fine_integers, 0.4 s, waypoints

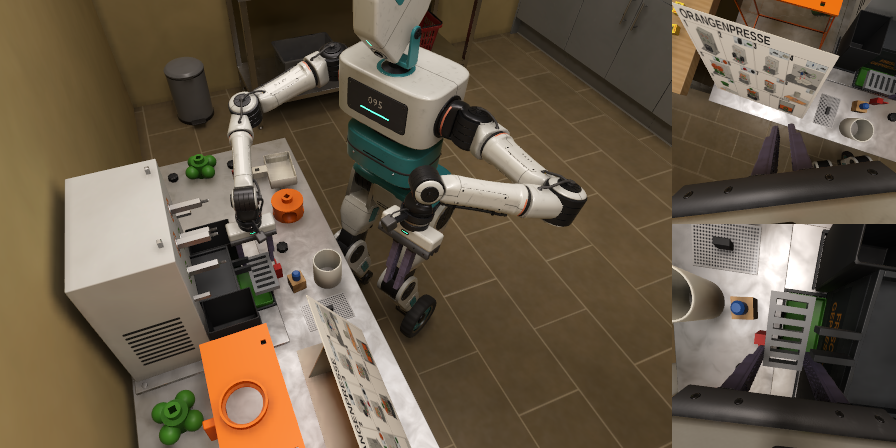R 542 -92 87, 0 0 -100, 90 -44 0, 71. L 459 329 316, 26 1 -97, 1 -100 -1, 17. Base. Camera 987 642 1190, -48 -45 -75, -68 73 0
54198,-9232,8694,-26639,-16610,53,7086,45887,32858,31616,-31071,-81,-4071,1693,0,0,0

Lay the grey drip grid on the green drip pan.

54626,-9275,8341,-26662,-16618,-33,6087,45866,32847,31627,-31076,-77,-4072,1693,0,-6,-1
